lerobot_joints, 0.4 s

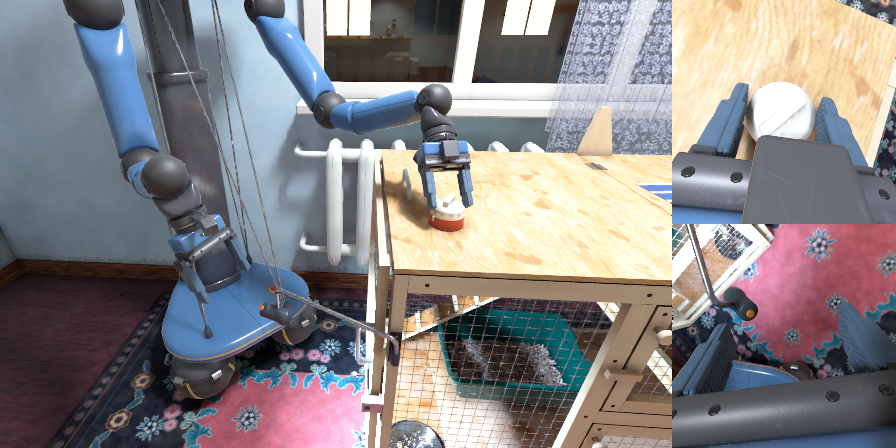R joints 6 10 101 13 -94 163, 548 -216 776, 29 20 -94, 26 -96 -12, 94. L joints 5 40 68 25 -75 -38, 772 187 900, 55 -36 -75, -55 -83 0, 64. Torso joints 588. Camera 1132 -423 1222, -67 57 -48, 65 76 0
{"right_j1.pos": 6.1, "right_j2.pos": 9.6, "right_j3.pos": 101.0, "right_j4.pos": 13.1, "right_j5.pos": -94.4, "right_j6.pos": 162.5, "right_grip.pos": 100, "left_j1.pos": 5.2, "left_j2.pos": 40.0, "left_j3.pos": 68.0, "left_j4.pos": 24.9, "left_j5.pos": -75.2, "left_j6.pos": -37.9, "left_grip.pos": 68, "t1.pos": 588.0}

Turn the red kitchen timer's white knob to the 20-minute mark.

{"right_j1.pos": 6.0, "right_j2.pos": 9.9, "right_j3.pos": 100.5, "right_j4.pos": 13.0, "right_j5.pos": -94.4, "right_j6.pos": 162.6, "right_grip.pos": 100, "left_j1.pos": -0.5, "left_j2.pos": 35.5, "left_j3.pos": 73.4, "left_j4.pos": 6.2, "left_j5.pos": -69.4, "left_j6.pos": -9.3, "left_grip.pos": 56, "t1.pos": 587.2}
